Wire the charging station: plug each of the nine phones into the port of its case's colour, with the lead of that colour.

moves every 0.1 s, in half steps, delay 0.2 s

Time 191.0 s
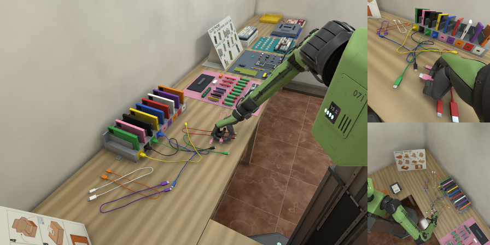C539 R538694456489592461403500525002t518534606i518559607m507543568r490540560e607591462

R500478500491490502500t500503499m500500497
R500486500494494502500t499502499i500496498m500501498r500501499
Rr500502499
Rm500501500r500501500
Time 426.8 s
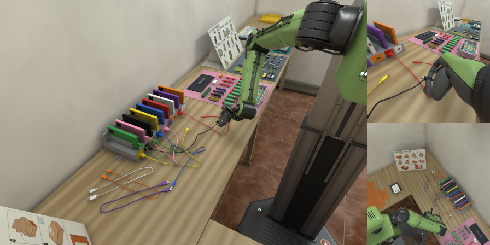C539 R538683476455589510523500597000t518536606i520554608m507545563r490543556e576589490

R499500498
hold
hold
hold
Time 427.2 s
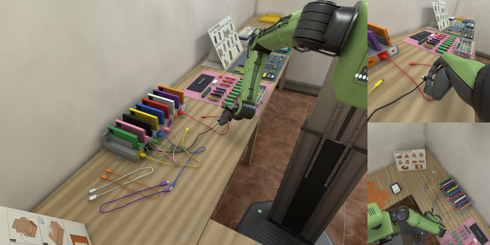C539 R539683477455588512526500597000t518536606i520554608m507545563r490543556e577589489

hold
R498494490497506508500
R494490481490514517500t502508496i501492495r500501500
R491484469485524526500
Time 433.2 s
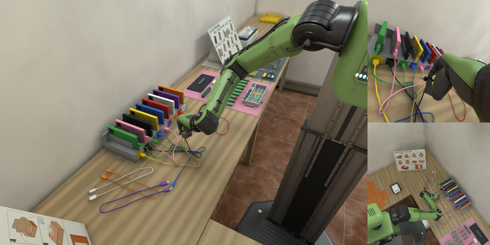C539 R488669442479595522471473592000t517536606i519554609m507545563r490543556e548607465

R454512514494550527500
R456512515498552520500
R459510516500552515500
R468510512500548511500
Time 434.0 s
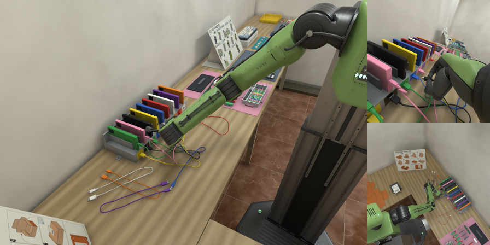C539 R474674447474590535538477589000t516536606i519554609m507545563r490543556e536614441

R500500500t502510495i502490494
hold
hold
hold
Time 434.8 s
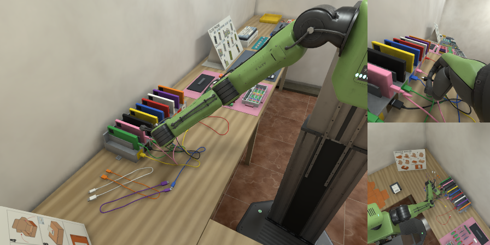C539 R472674447476590537547477585000t517536607i519554609m507546562r490543555e534613437

R466504517495512502500
R470502517495508502500
R478500514496504500500
R483498512496500500500
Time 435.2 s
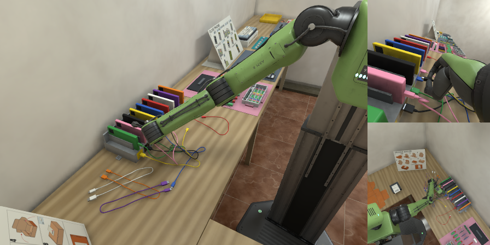C539 R465675451478591536554481582000t517536607i519554609m507546562r490543555e528610431

R488498507
hold
hold
hold
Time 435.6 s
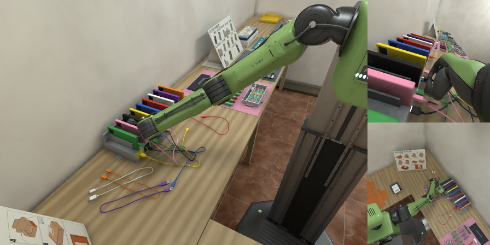C539 R463675453478592534554482582000t517536607i519554609m507546562r490543555e526608430

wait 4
R499500498
hold
hold
hold
R498498501
R495498502500498500500
hold
R497500503
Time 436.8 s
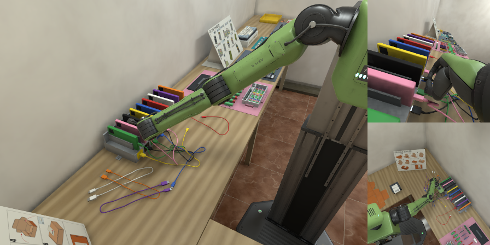C539 R462675453478592533554483582000t517536607i519554609m507546562r490543555e525608430

R497500503499500498500
hold
R496500502498502501500t502512493i502488492m500500501r500500501
Rt503514492i503486491
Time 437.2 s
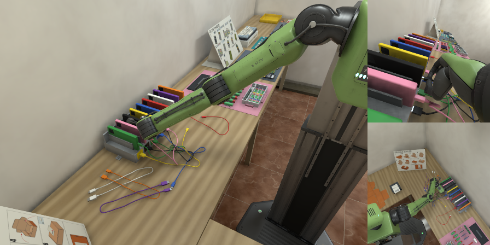C539 R462675453478592533553483583000t516536607i519554609m507546562r490543555e525607429

Rt503516491i503485489
R498498501500500500500t504518490i503483488
Rt504519488i504482486
Rt504520487i504481485
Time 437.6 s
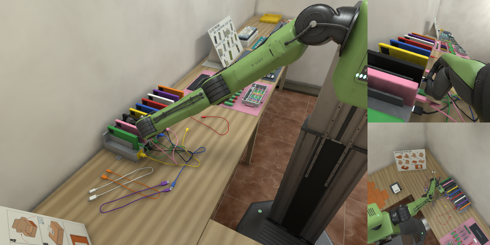C539 R462675453478592533554484582000t516536606i519554609m507546563r490543556e525607429

R499500503
hold
hold
R502500499
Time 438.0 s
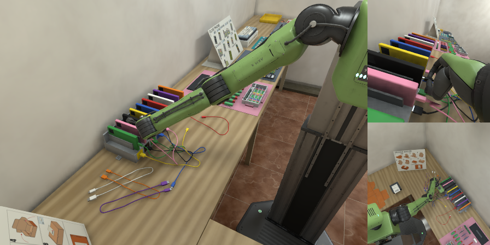C539 R462675453478592533554483582000t516536606i519554609m507546563r490543556e525607429

R505500498
R507500497502502499500
R509500496t504516491i503484489
R507500497503500501500t503512494i502488492m500500499r500500499
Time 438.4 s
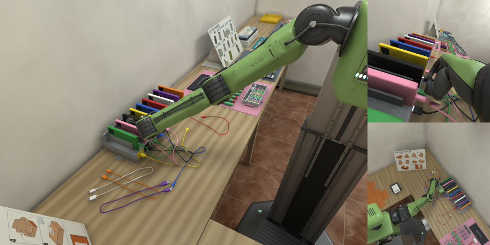C539 R462675453478592533554483582000t516536606i519554609m507546563r490543556e525608429

R506502499t503510495i502490493
R501502502
R497500503
hold
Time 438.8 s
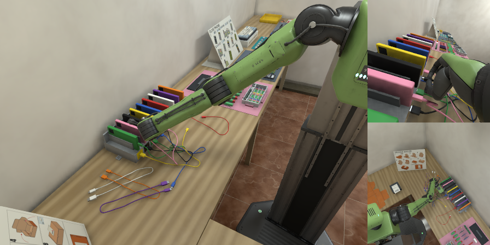C539 R463675452478591534554482582000t517536607i519554609m507546562r490543555e526608430

R498500501500500500500
R500500500
hold
hold
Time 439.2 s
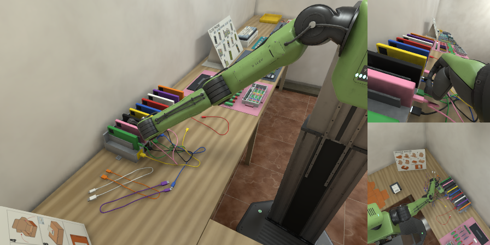C539 R463675453478591534554483582000t517536607i519554609m507546562r490543555e526608430

hold
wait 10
R498500501500498500500
R495500504
R495500504
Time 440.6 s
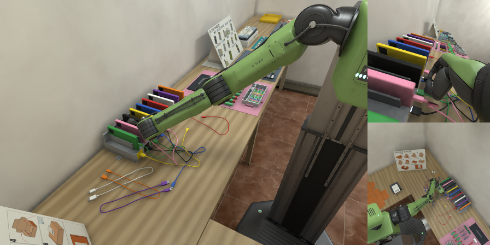C539 R463675453478591534554483582000t517536607i519554609m507546562r490543555e526608430

R495498502497500499500
hold
R496498502t502512494i502489493m500500501r500500501
Rt502514493i503487492
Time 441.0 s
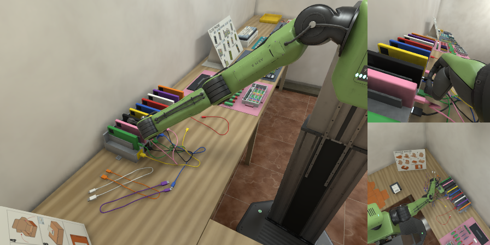C539 R462675453478592533554483583000t517536607i519554609m507546562r490543555e525607429

Rt503515491i503485490
Rt503517490i503484488
Rt504519489i504482487
Rt504520487i504481485
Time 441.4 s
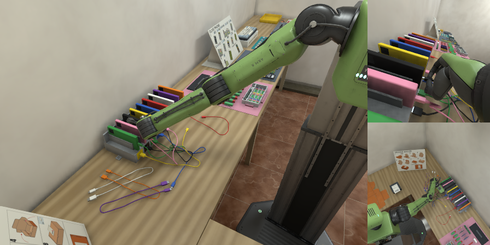C539 R462675453478592533554483583000t516536607i519554609m507546563r490543556e525607429

hold
hold
R500500500500502500500
R501500497
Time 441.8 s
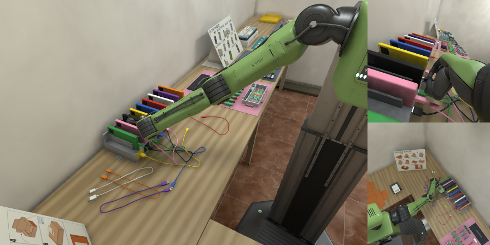C539 R462675453478592533554483583000t516536607i519554609m507546563r490543556e525607429

R505500496
R508500494502500499500t503517490i503484488
R509500496t503512494i502488492m500500499r500500499
R507500497t503510495i502490493
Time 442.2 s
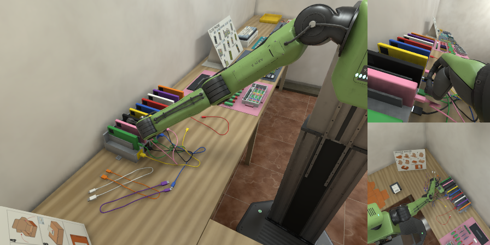C539 R463675453479592534554483582000t516536607i519554609m507546563r490543556e525608429

Rt502510495
hold
hold
hold
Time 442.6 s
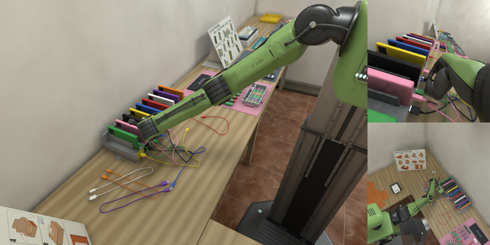C539 R463675452479592534554482582000t517536607i519554609m507546562r490543555e526608430

hold
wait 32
R499500498499506503500
R497498497498514505500
R496498495498518505500
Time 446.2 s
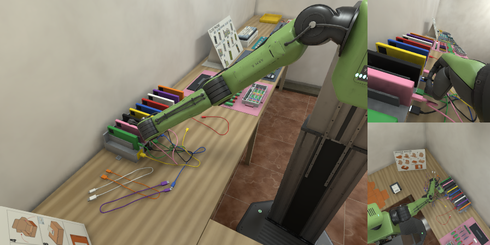C539 R463675452479592534557483581000t517536607i519554609m507546562r490543555e525608429

R498500495497516503500
R498500496
R498500501499504503500
R497498503
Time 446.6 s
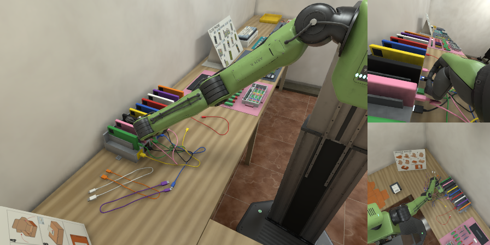C539 R463675451480592534564486575000t517536607i519554609m507546562r490543555e522605425

hold
hold
hold
R500500500
hold
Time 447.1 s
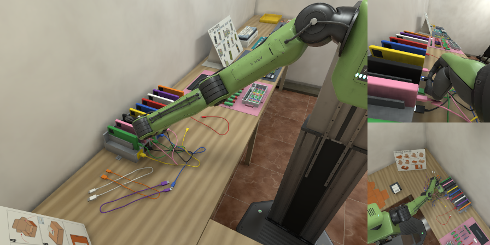C539 R462675452479592534565487575000t517536607i519554609m507546562r490543555e522605424

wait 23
R498500501500498500500
R495500504500496500500
R493500505
R495500504498500501500
R496500502
